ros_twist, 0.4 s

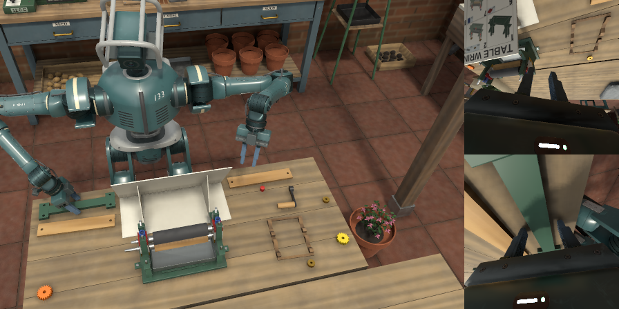R 215 -306 17, 0 41 -91, -100 0 0, 60. L 385 325 313, 36 -21 -91, 50 87 0, 30. Base. Camera 1301 -16 1372, -66 20 -73, 24 97 5

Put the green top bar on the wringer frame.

right_twist: {linear: {x: 0.000, y: 0.001, z: -0.001}, angular: {x: 0.00, y: 0.00, z: 0.00}}
right_gripper: {position: 0.020}
left_twist: {linear: {x: 0.000, y: 0.000, z: 0.000}, angular: {x: 0.00, y: 0.00, z: 0.00}}
left_gripper: {position: 0.030}
cmd_vel: {linear: {x: 0.000, y: 0.000}, angular: {z: 0.000}}
